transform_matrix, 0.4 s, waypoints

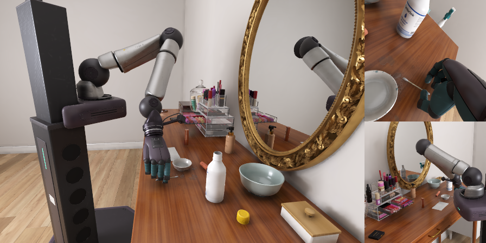R 17 -413 4, -1 0 -100, -59 -81 0, 7, tips 17 31 106, 18 63 108, 6 43 74, -10 40 66, -21 39 60. Camera -354 -749 328, 78 56 -26, 59 -81 2
matrix: 0.810 -0.586 -0.005 0.017 -0.586 -0.810 -0.002 -0.413 -0.003 0.005 -1.000 0.004; gripper: 0.007; thumb: 0.017 0.031 0.106; index: 0.018 0.063 0.108; middle: 0.006 0.043 0.074; ring: -0.010 0.040 0.066; little: -0.021 0.039 0.060

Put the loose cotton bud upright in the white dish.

matrix: 0.809 -0.588 -0.004 0.016 -0.588 -0.809 -0.003 -0.412 -0.002 0.004 -1.000 -0.007; index: 0.018 0.062 0.108; ring: -0.010 0.041 0.066; little: -0.021 0.039 0.059
